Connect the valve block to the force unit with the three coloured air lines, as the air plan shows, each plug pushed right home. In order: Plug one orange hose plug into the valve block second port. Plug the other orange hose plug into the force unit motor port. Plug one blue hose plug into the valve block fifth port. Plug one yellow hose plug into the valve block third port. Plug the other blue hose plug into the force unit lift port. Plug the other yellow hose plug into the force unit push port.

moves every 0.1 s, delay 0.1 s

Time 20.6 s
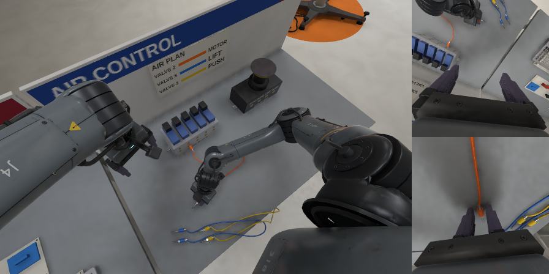C564 R493724274481595477575499434028e571631318 L454630291500600500440500420094e447524222

hold
hold
hold
hold
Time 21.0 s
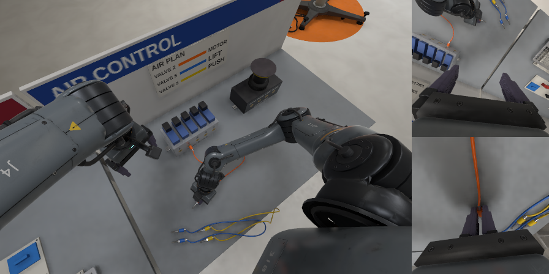C564 R493724274481595477575499434012e571631318 L454630291500600500440500420094e447524222

hold
R500495500
R501489501500501500500
R504482506500503500500
R509476512500506500500
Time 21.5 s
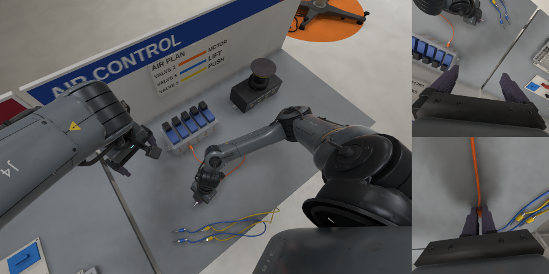C564 R493721275480595478574499433012e572630319 L454630291500600500440500420094e447524222

R518473522500511500500
R526475531500515500500
R532482539499519501500
R535489544499522501500
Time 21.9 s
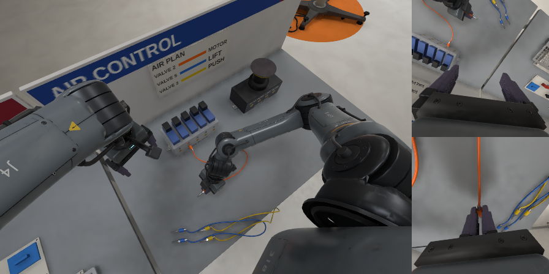C564 R504709288475595483557500418012e588617326 L454630291500600500440500420094e447524222

R537494548500524501500
R538497549500524501500
R539498549500524501500
R539499549500524501500
